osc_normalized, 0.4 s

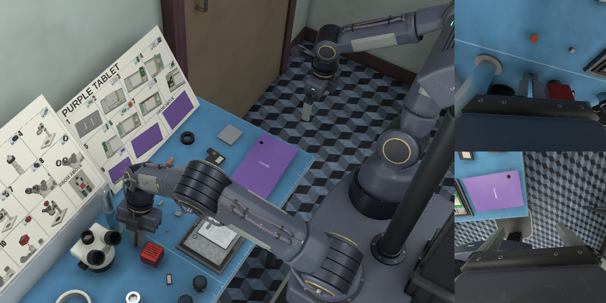R 322 -239 1012, 0 0 -100, 0 -100 0, 110. L 546 309 815, -8 34 -94, -98 -22 0, 8. Base. Camera -15 768 2161, 31 -51 -80, -84 -55 2

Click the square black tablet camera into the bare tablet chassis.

[0.000, 0.000, 0.000, 0.000, 0.000, 0.000, -1.00, -0.003, -0.002, 0.089, 0.000, 0.000, 0.000, 0.86, 0.000, 0.000, 0.000]
